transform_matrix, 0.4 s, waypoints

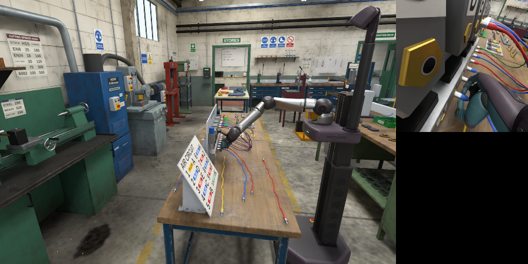R 734 -36 58, 42 2 -91, 5 -100 0, 6, tips 19 32 106, 18 61 108, 7 45 62, -10 43 56, -22 41 51. Base. Camera 627 1512 709, 17 -94 -31, -99 -17 -2
matrix: 0.905 0.045 0.424 0.734 0.042 -0.999 0.017 -0.036 0.424 0.002 -0.905 0.058; gripper: 0.006; thumb: 0.019 0.032 0.106; index: 0.018 0.061 0.108; middle: 0.007 0.045 0.062; ring: -0.010 0.043 0.056; little: -0.022 0.041 0.051
base: 0.000 0.000 0.000

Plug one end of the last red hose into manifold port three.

matrix: 0.905 0.028 0.424 0.695 0.027 -1.000 0.010 -0.036 0.424 0.003 -0.905 0.089; gripper: 0.015; thumb: 0.018 0.026 0.106; index: 0.017 0.068 0.108; middle: 0.007 0.043 0.073; ring: -0.010 0.041 0.062; little: -0.021 0.039 0.059
